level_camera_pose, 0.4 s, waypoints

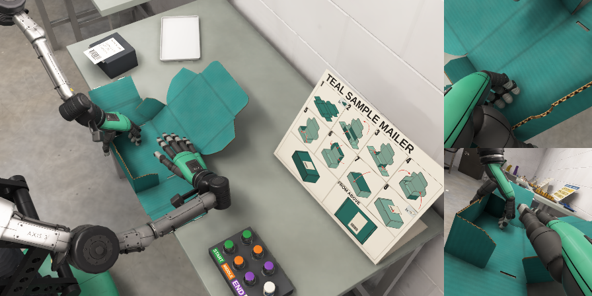R -146 1082 746, -42 85 31, -36 -47 80, 29, tips 56 104 74, 27 144 97, 4 153 102, -17 145 97, -40 123 85. L -305 1107 859, -8 99 -7, -85 -10 -52, 76, tips 15 0 125, 22 -94 125, 3 -88 124, -13 -86 121, -27 -88 109. Base. Camera 1947, -1 79 61, 100 1 0
R464770436458585531464453580029t500500500i500500500m500500500r500500500l500500500 L424777465492599493415490448076t500500500i500500500m500500500r500500500l500500500 B500500500

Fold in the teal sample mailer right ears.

R461776435458586530463453581030t500500501i500499500 L422780465487599491416485448075t500499499i499504502m501498501
